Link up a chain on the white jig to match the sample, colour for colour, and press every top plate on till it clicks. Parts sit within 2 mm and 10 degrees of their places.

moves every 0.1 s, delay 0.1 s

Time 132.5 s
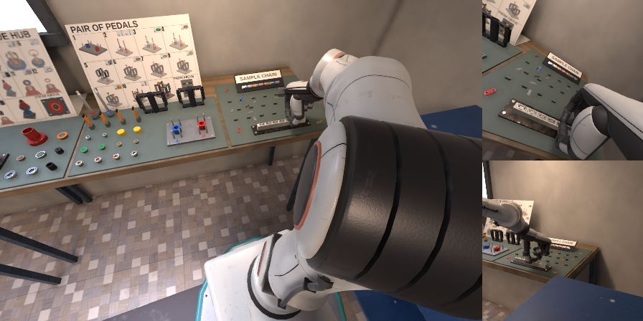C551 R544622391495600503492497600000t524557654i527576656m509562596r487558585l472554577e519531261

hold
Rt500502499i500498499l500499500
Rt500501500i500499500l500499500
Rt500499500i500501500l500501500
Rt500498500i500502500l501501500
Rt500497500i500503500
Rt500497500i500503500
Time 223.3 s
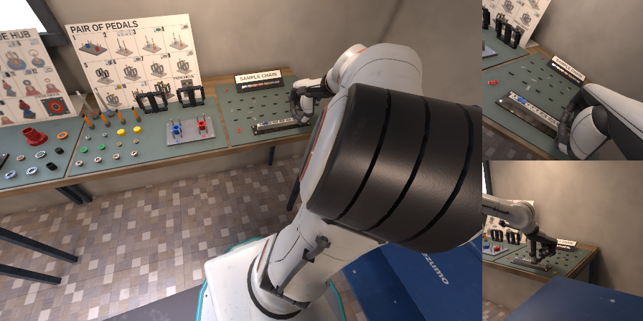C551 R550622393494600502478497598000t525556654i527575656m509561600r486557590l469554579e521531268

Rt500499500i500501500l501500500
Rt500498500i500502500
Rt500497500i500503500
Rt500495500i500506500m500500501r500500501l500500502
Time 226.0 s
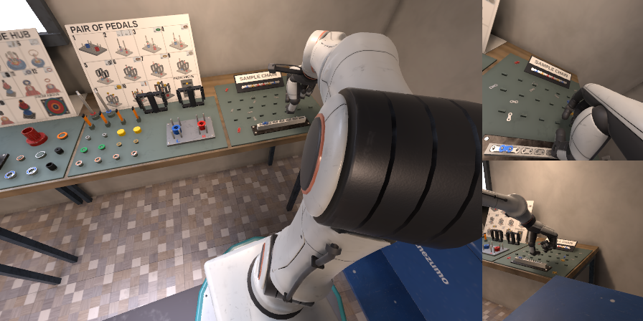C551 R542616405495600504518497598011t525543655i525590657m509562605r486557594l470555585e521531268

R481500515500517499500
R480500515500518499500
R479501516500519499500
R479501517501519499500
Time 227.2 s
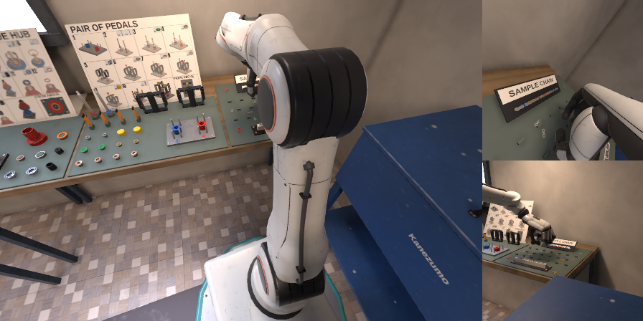C551 R519616427500600507586496552012t525543655i525590657m509562605r486557594l470555585e512538302

R484511513500517500500
R487515510499514500500
R492513506499510500500
hold
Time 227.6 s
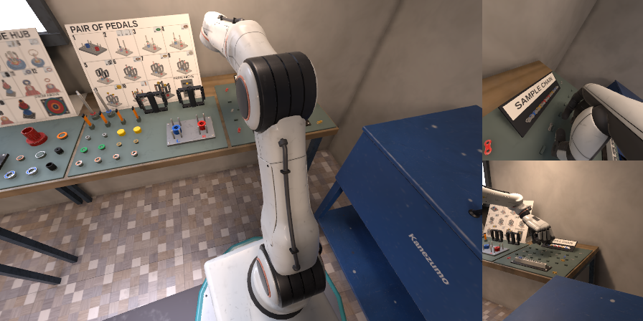C551 R513621432502600506596496529012t525543655i525590657m509562605r486557594l470555585e507546314

R499501499
hold
hold
R500503502
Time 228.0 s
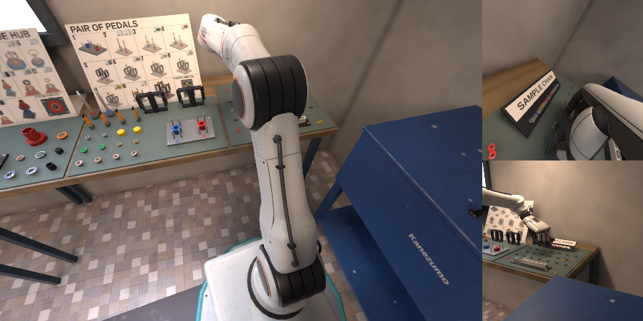C551 R512622432502600506596496527012t525543655i525590657m509562605r486557594l470555585e506546315

R501506506500499500500
R502510507500498500500
R501513504
R500512501
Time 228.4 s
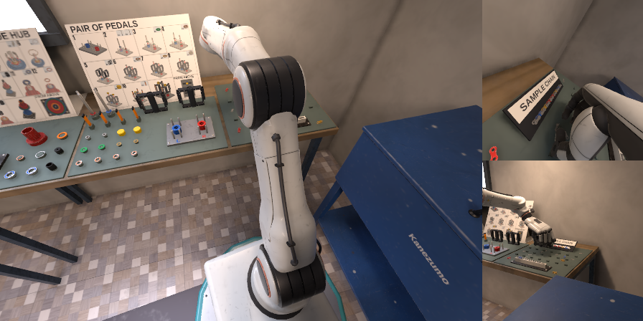C551 R513625435502600506596496529012t525543655i525590657m509562605r486557594l470555585e506548317

R499508499
R499504499
R499502499
hold
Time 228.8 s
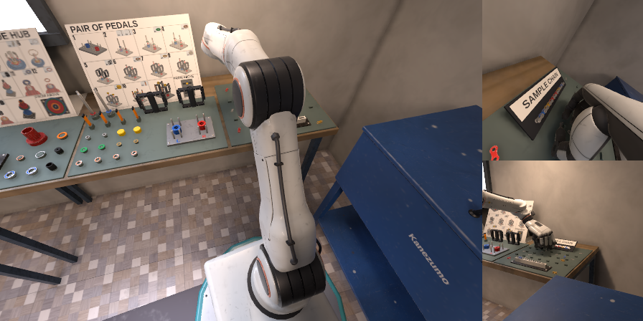C551 R513628435502600506596496529012t525543655i525590657m509562605r486557594l470555585e506548317

hold
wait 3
R500499499
hold
hold
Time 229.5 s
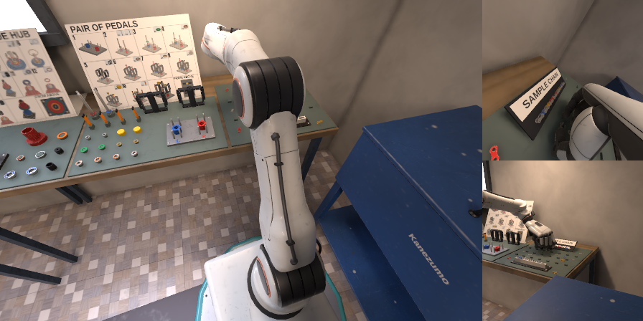C551 R513628435502600506596496529012t525543655i525590657m509562605r486557594l470555585e506548317

hold
Rt500507500i500496500
Rt500508500i501495500
Ri501494500
Ri501494500
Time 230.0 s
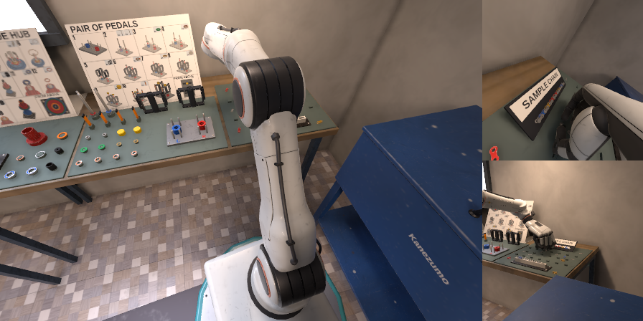C551 R513628435502600506596496529002t525550655i526585657m509562605r486557594l470555585e506548317

Ri500494500
Rt500502500i500494500
Rt500499499i500499499
Rt500502498i500497498m500500497r500501497l501501497
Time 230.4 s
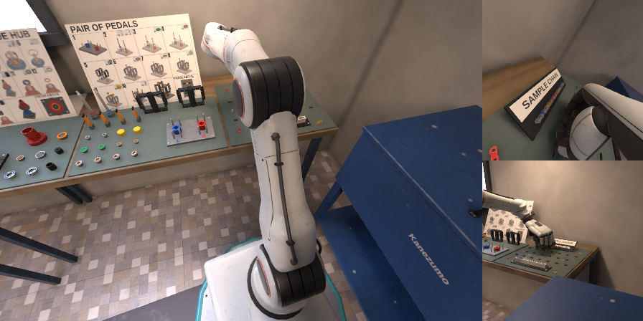C551 R513627435502600506596496529000t524550655i526581658m509562605r486557594l470555585e506548317

Rm500499495r500500496l501501496
Rt501505498i501496498m500500495r500500496
Rt500504499i500497499m500500495r500500496l500501496
Rt500503499i500498499m500500496r500500496
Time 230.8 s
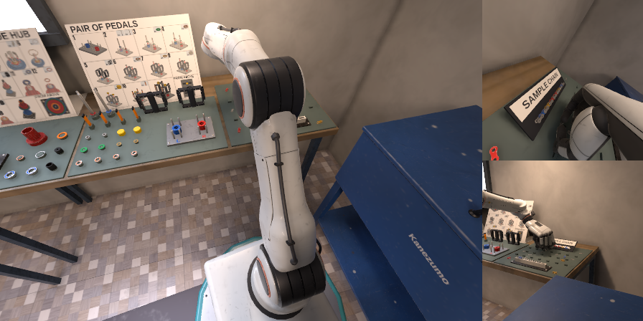C551 R513628435502600506596496529000t524550655i526581657m509562599r486557589l470557580e506548317

Rm500500497r500501497l500501497
Rr499502498
Rl501500500
Rl501499500
hold
hold
hold
Rl501499499
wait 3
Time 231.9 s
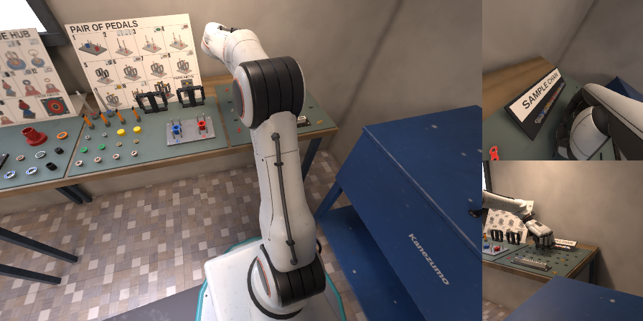C551 R513627435502600506596496529000t524550655i526581657m509562596r486559585l470556577e506548317

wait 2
R499499499
R499497499
R500495499
R500494498
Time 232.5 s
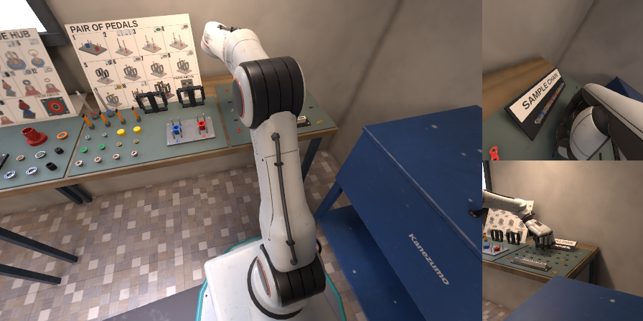C551 R513626435502600506596496529000t524550655i526581657m509562596r486559585l470556577e506548317

R499493498
R499493499
R499495499
hold
